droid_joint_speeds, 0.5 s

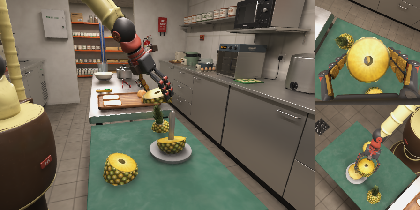R joints -9 10 16 112 -134 -18 -80, 630 161 1090, 43 29 -85, 72 -68 13, 111. Torso joints 277. Camera 694 -578 1299, -9 94 -33, 99 10 2

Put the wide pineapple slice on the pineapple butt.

[0.18, 0.26, -0.12, -0.40, -0.35, -0.55, -0.42, 0.20, 0.000]
